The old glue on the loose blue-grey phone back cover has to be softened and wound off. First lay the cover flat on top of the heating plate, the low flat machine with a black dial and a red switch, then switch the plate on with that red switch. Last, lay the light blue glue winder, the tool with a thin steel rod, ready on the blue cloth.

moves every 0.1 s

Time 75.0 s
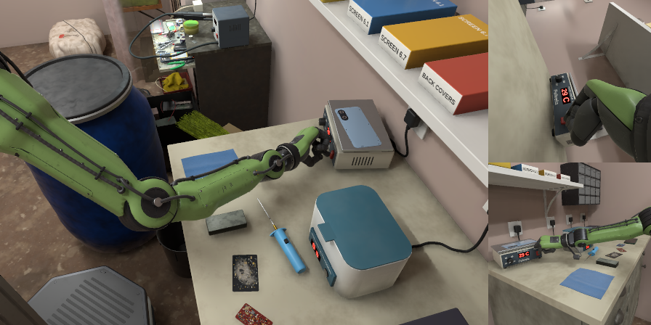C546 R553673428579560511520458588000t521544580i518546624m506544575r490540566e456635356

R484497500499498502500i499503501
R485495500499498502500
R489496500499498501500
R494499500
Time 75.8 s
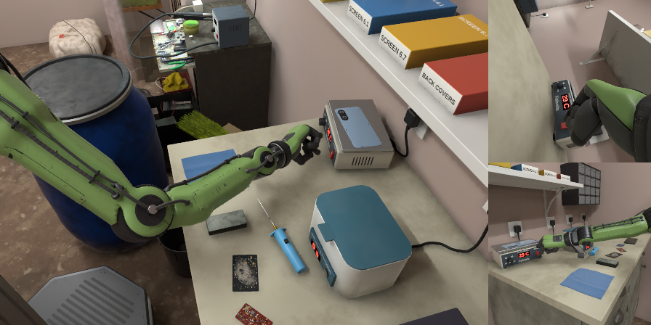C546 R548672428578562512518459590000t521544580i518546624m506544575r490540566e455634350

Rt499500515i498520505m499501511r500499505
Rt497484537i500540505m498510532r499502526
Rt495455541i501549500m498538546r498529551
Rt495446525i504535498m498559537r497557548
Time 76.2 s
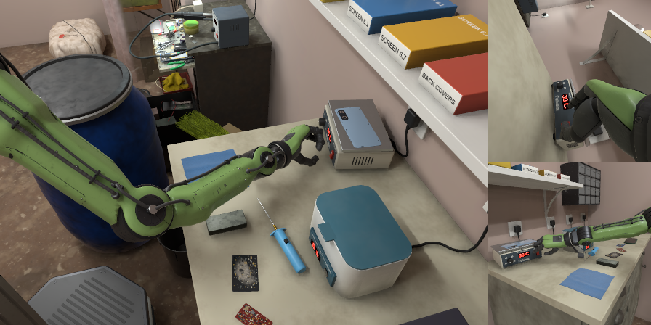C546 R548672428578562512518459590046t517516624i517589628m504566618r489553609e455634350

Rt497462506i504524495m500543518r499557526
Rt499482497m500524501r500533506
Rm500511499r500516498
Rr500509498
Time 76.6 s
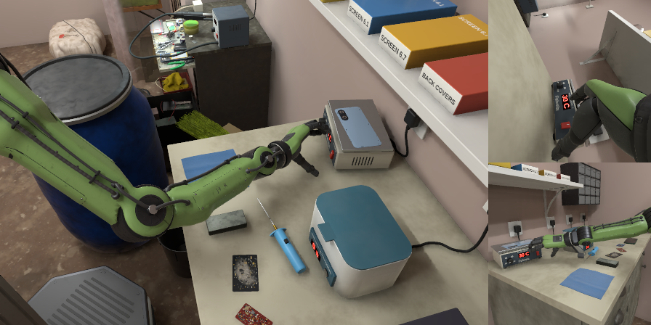C546 R548672428578562512518459590096t515488623i521604625m504604625r488602623e455634350

Rt500499500
hold
Rr500501500
hold
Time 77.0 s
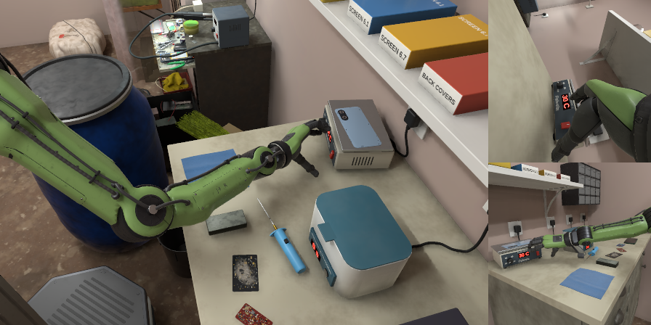C546 R548672428578562512518459590096t515487623i521604625m504606626r488607622e455634350

R498499498499501501500t500508502i500492501m500492500r500491500
R496499493498502503500t500512502i500488501m500488500r500488500
R493498488497504505500t500512501m500489500r500488500
R491497484496506506500t500511500i500495499m500489500r500488500
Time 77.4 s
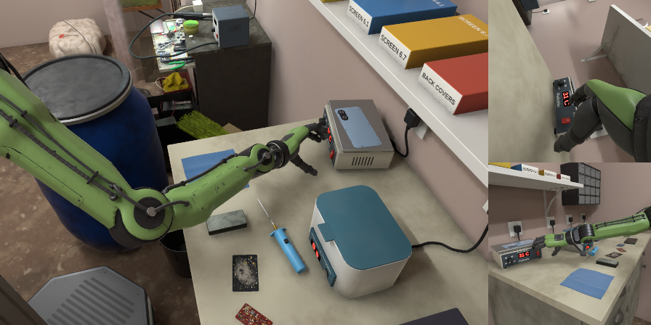C546 R546671424575566507524463590078t515500625i521592626m504594626r488593622e455633347

R488497480494508507500t500510500i500493499m500488500r500488500
R485496475493510508500t500511500i500491500m500488500r500488500
R482495472493512508500t500510500i500491500m500488500r500489500
R479496469493514508500t500509500i500490500m500495500r500495500
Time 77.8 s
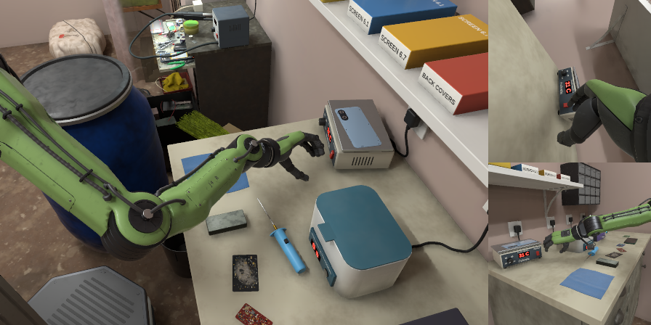C546 R539670413567573489541475588053t515513625i520582626m504579626r488578622e457625337

R477496467493515507500t500502500i500497500m500495500r500497500
R478496465492516505500t500502500i501495500
R479497463492517503500t500499499m500499499
R478500462493517502500t500508499i500493499m500498499
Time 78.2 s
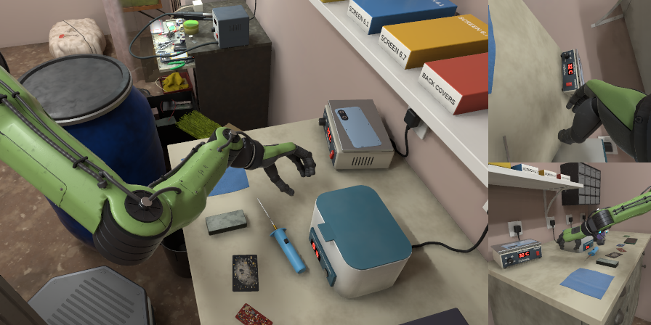C546 R530668397557575467561487578046t515515624i521576626m504576625r488577622e460612329

R478501461494517501500t500503500i500499500m500499500
R479502461494516500500
R483502463494515498500
R487502465495514497500t500499500
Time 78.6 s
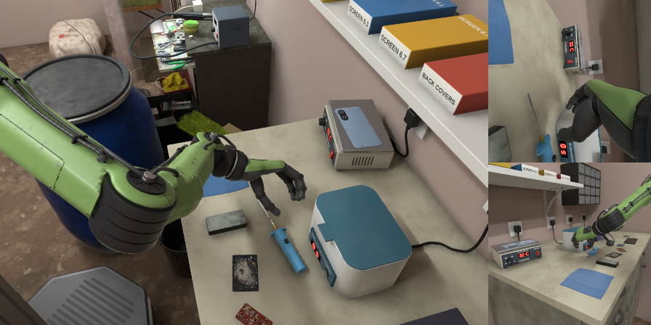C546 R522668381549571450577492563042t515518625i521575626m504575625r488577622e464599326

R492503467496513497500
R496504469497511497500
R500505471498510497500
R503504475499509497500
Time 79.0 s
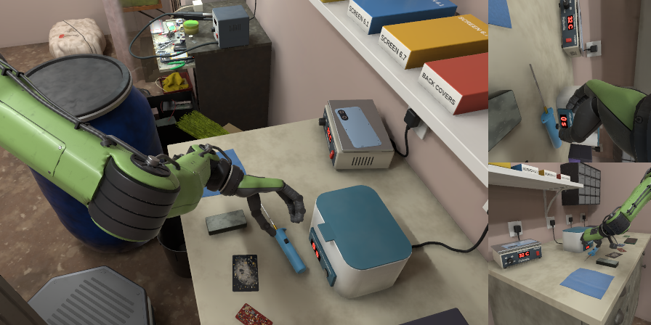C546 R521670368544567441585490551042t515518624i521575626m504575625r488577622e466593326

R504504480500507497500
R505503484501505497500
R505502489501504498500
R503501495
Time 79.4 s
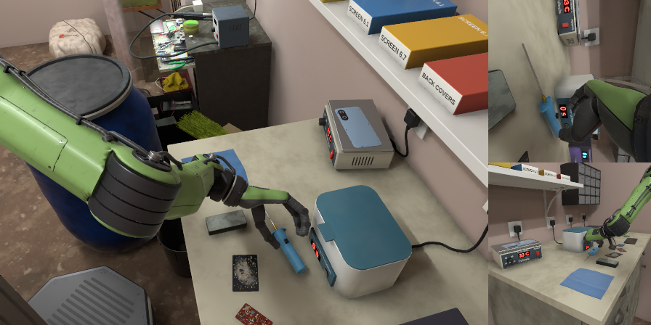C546 R523671362542567439588487546042t515518624i521575626m504575625r488577622e466592327

hold
hold
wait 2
R500504500501499501500
R500509500502498503500
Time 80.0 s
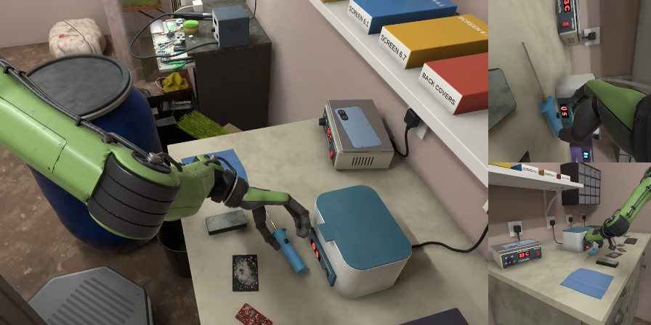C546 R523672362541568439588487546042t515518624i521575626m504575625r488577622e466592326

R500512500503499504500
R500514500503499504500
R500513500502499504500
R499510501501500503500
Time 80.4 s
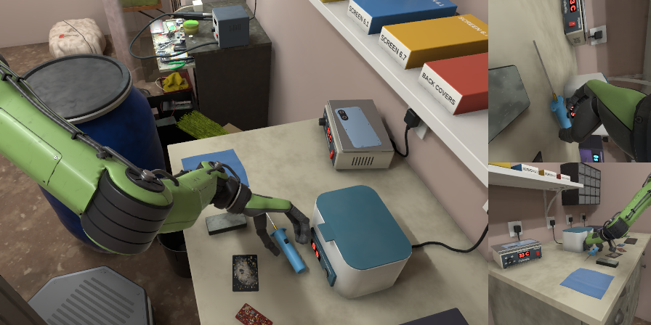C546 R523677362538572442588490546042t515518624i521575626m504575625r488577622e463597324

R499508501501500502500
R499506501501500502500
hold
hold
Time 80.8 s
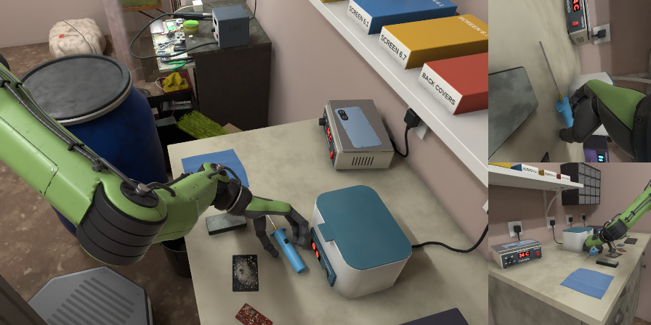C546 R523680362536574443589492546042t514518624i521575626m504575625r488577622e461601323

hold
R500500500t501505500i500493499m500495500r500495500
hold
Rt501505500i500494500m500495500r500495500
Rt501504500i500496500m500495500r500495500
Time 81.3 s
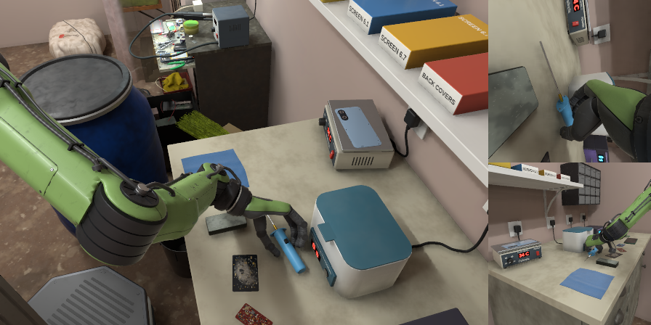C546 R523680362536574443588493546032t514522624i521569625m504570625r488572622e461601323

Rt501504500i500496500m500495500r500495500
Rt501504500i500494500m500495500r500495500
Rt501505500i500495500m500495500r500495500
Rt500505500i500494500m500495500r500495500
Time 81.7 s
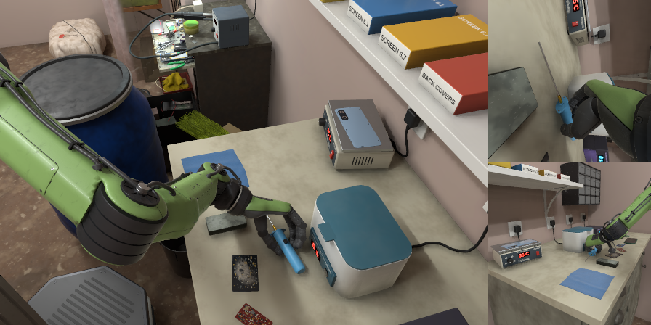C546 R523680362536574443588492546021t515527624i521564626m504564626r488565622e461601323

Rt500505500i500493500m500494500r500495500
Rt500503499i500496499m500499499r500493500
Rt501510497i500494497m500498498
Rt502517495i500491496m500497498
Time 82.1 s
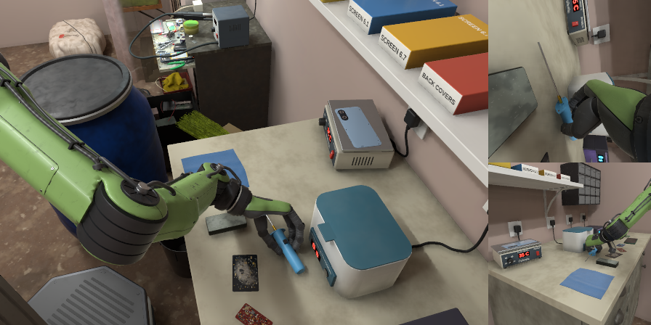C546 R523680362536574443588492546019t515529624i521563626m504563625r488558622e461601323

Rt501515496
Rt501512497i499492498
Rt501513496i499491497m501496498
R500499500499500500500t501512496
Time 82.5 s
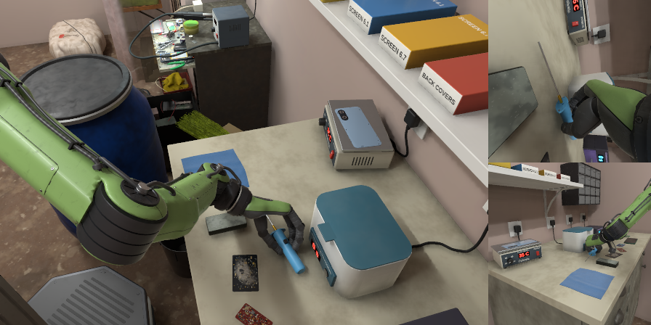C546 R523680362536574443588492546018t515529624i521563626m504563625r488557622e461601323

R500495500499500499500t501510497i500492498m500497499
R500491500499500497500m500497499
R500488500499500496500
R500488501499500496500
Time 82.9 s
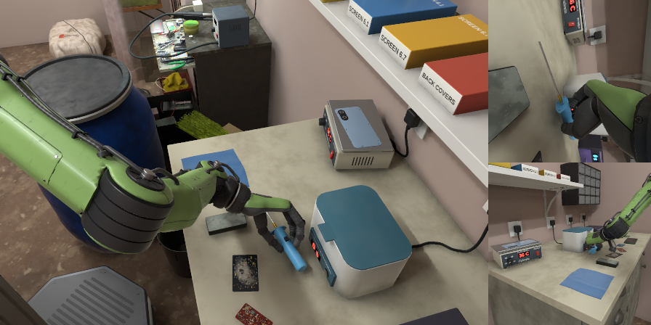C546 R523676362539571442588490546018t515529624i521563626m504563625r488557622e464596324

R500488501498500496500t501512497i499491497m500496499
R500491500498501497500t501514496
Rt502516495i499490496
hold
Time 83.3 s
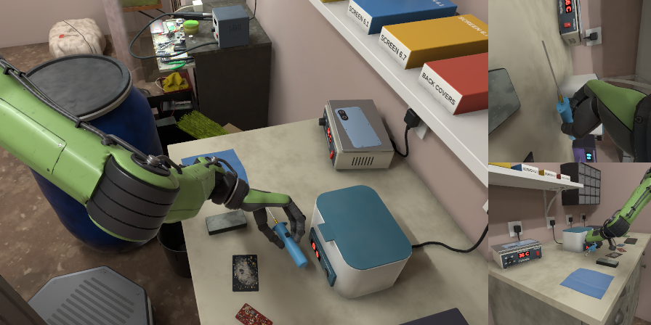C546 R523673362541569440588488546018t515529624i521563625m504562625r488557622e466593326

R499499500t502517495i500488496m501495498r500499500
Ri500488497
hold
R499498502499499500500
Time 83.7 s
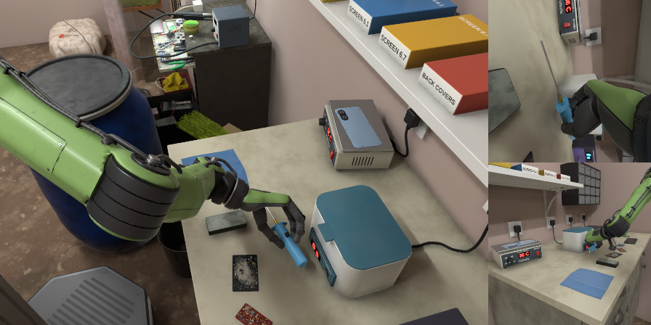C546 R523673362541569440588488546018t515530624i522563626m504562625r488556622e466592326

R497494503496499499500
R493490509494497500500
R488488518494493501500
R482489529495489504500
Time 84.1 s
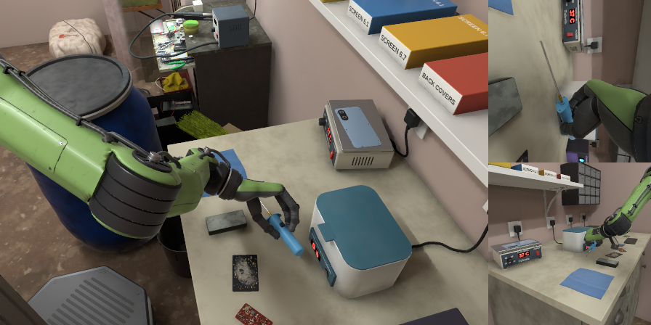C546 R520669366544565438585491551018t515530624i522562626m504562625r488556622e466592327

R478491537497486506500
R476494541499485507500
R475495542501483507500
R474498541502482507500
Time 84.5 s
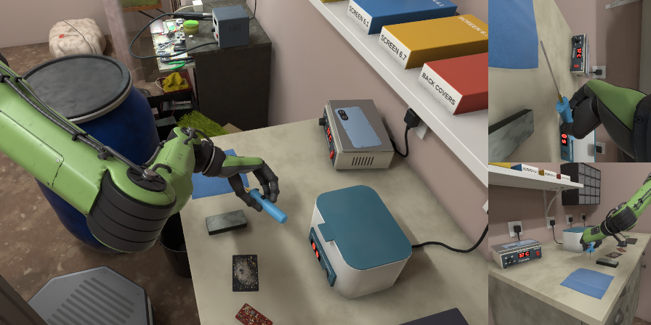C546 R510666385551569449570501571018t515530624i522563626m504562625r488556622e464598325

R474499540502481506500
R474500539502481506500
R473499538503481504500
R473500536503481504500
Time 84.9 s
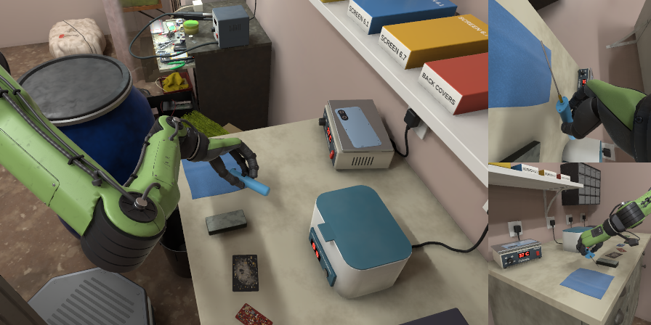C546 R499667401558574466549503587017t515530624i522563626m504562625r488556622e459608324

R473501534504481503500
R474502532504481502500
R475503530504482501500
R476505527504483500500
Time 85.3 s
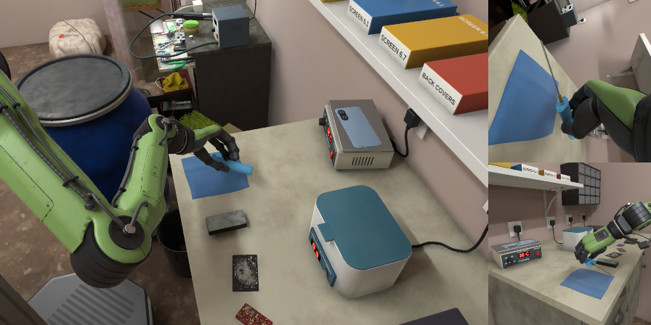C546 R488668415563577486524499597017t515530624i522563626m504562625r488556622e452620324

R478506523503484499500
R481507519503486498500
R484509515502487498500
R488511511501489497500
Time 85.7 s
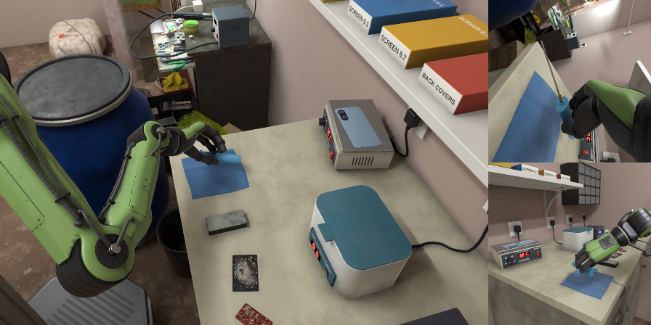C546 R481671423566575501504495600017t515530624i522563626m504562625r488556622e444630325

R491512507500490497500
R495512504500493497500
R498514501499496498500
R499513500499498499500
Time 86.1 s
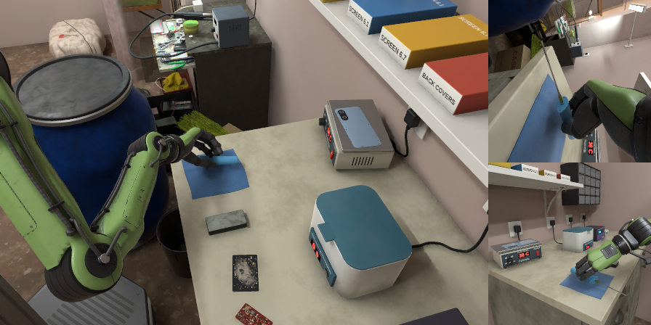C546 R479677425569572506495496600017t515530624i522563626m504562625r488556622e438635325

R499512499
R499508499
hold
Rt503516496i499487496
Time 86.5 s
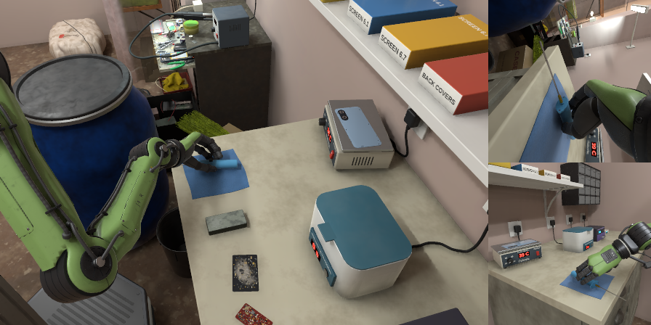C546 R479679425569572507494496600017t515530624i522563626m504562625r488556622e435637325

R500500500500500500500
hold
Rt501508498i499494498m500498499
Rt500500499i500501500m500501500
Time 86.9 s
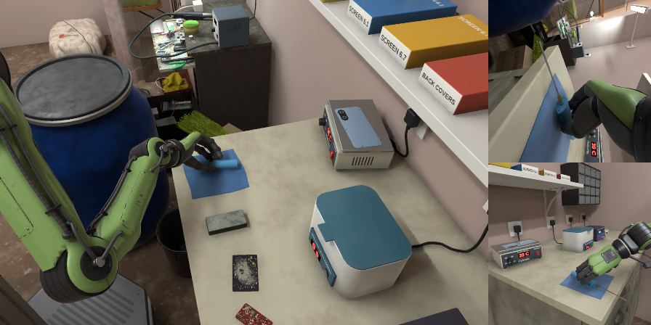C546 R479679425569572507494496600018t516529624i521563626m504562625r488556622e435637325

Rt500499500i500502500m500502500r500502500
Rt500498500i500503500m500503500r500503500
Rt500497500i500504500m500504500r500505500
Rt500494500i500507500m500507500r500510500
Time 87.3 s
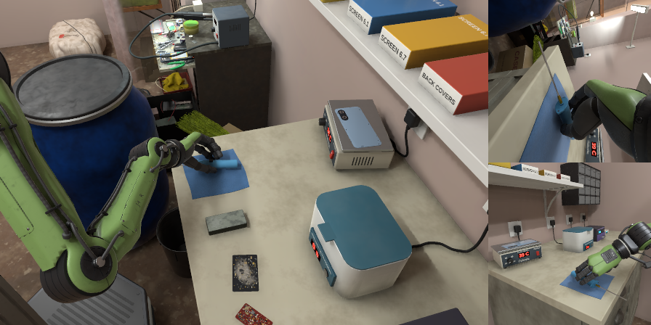C546 R479679425569572507494496600024t515526624i522566626m504565625r488559622e435637325

Rt500495500r500510500
Rt500498500r500509500
Ri499500499
R500500500
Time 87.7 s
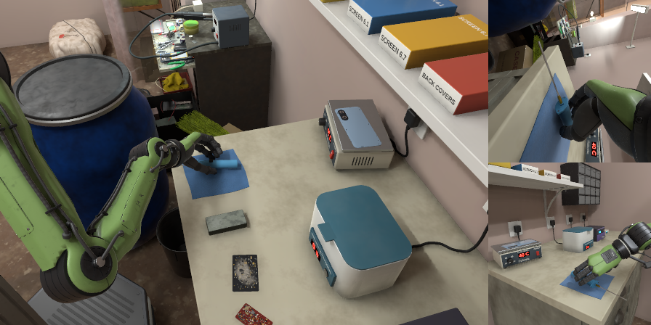C546 R479679425569572507494496600033t515523624i521571625m504571625r488571622e435637325

hold
hold
R496492500t500496500i500505500m500505500r500505500
R492482499t500487500i500513500m500513500r500513500
R490473498t500487500i500513500m500513500r500513500
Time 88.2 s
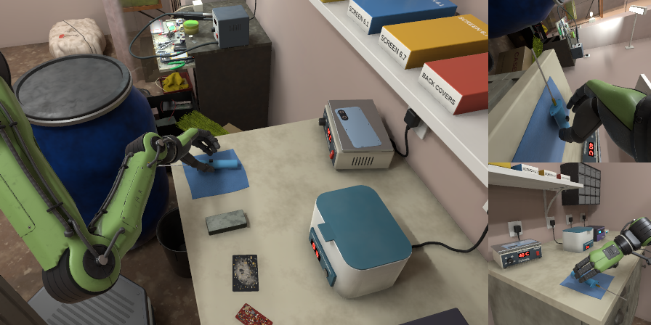C546 R478676425569572507494496600043t515518624i521576625m504576625r488577622e437635324

R489467496499500500500
R488461493499500501500
R488459491498501501500
R494469491498501502500
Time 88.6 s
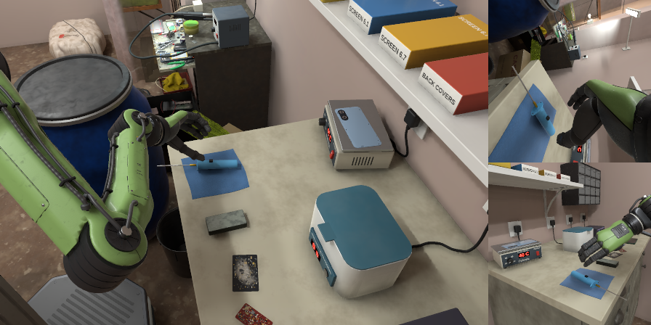C546 R473661422568573505494498600060t515509624i521584625m504585625r488585622e451618322

R500482492498502504500
R504490495498502505500
R503493498498502505500
R501495500498501504500
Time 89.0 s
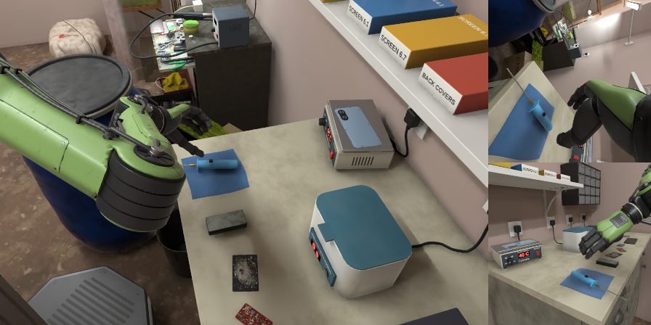C546 R473655420563578501497501600060t515509624i521584625m504585625r488585622e468591329

R498496501498501504500
R497496502498501504500
R496497503498501504500
R496498504498501503500
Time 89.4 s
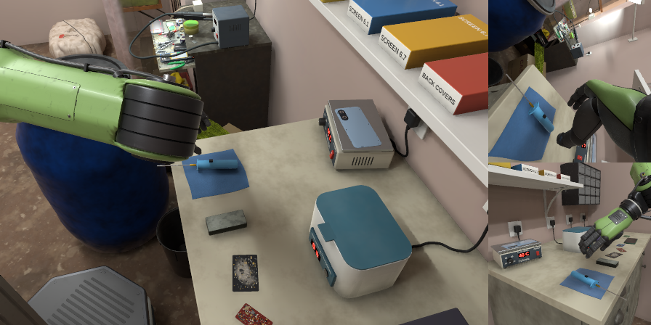C546 R472654421559581498498504600060t515509624i521584625m504585625r488585622e475574340

R495499504498500503500
hold
hold
hold
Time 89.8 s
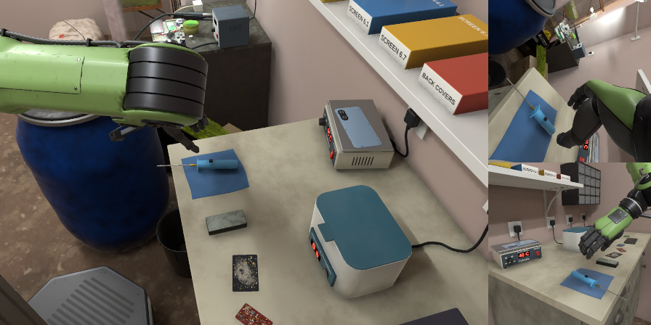C546 R471653421557582497498505600060t515509624i521584625m504585625r488585622e477567348

hold
hold
hold
hold
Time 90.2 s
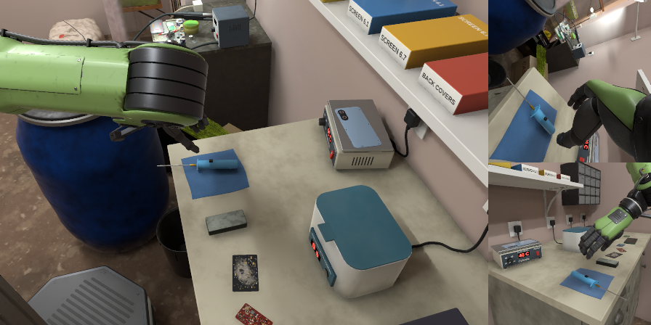C546 R471654421557582497498505600060t515509624i521584625m504585625r488585622e477567348

hold
hold
hold
hold
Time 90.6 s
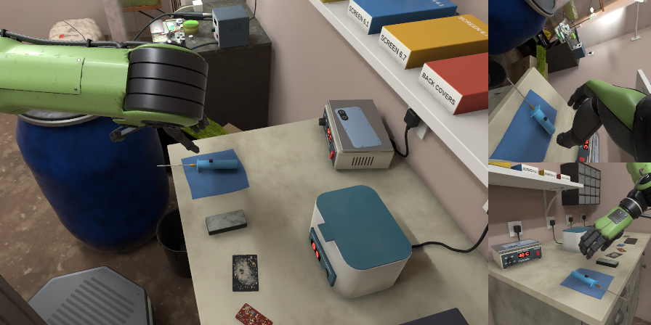C546 R471654421557582497498505600060t515509624i521584625m504585625r488585622e477567348

hold
hold
hold
hold
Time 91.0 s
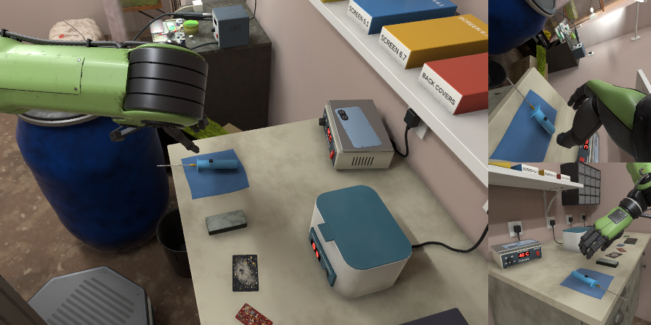C546 R471654421557582497498505600060t515509624i521584625m504585625r488585622e477567348

done
